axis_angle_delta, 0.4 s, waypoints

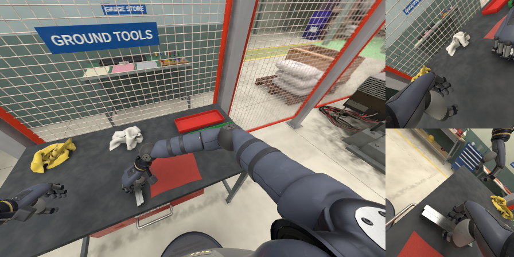R 414 167 867, 0 0 -100, -21 98 0, 22, tips 15 29 124, 21 65 125, 4 66 125, -13 66 122, -28 63 109. L 392 417 958, 0 0 -100, -100 9 0, 30, tips 15 -24 124, 21 -69 125, 4 -70 126, -13 -70 122, -27 -72 109. Base. Head -15 45. Camera 129 -21 1479, 68 -18 -71, -26 -97 0

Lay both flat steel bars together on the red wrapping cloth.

right position: 0.0 0.0 0.7; rotation: -0.12 0.30 -0.95 0.3; gripper: 0.7; thumb: 0.3 3.3 -1.4; index: -0.1 -1.7 -0.6; middle: 0.0 -1.1 -0.4; ring: 0.1 -0.5 -0.1; little: 0.0 -0.1 0.0
left rotation: -0.46 0.15 -0.87 0.1; thumb: 0.0 0.0 0.0; middle: 0.0 0.0 0.0; ring: 0.0 0.0 0.0; little: 0.0 0.0 0.0
base: 0.0 0.0 0.0
head: 0.1 0.0
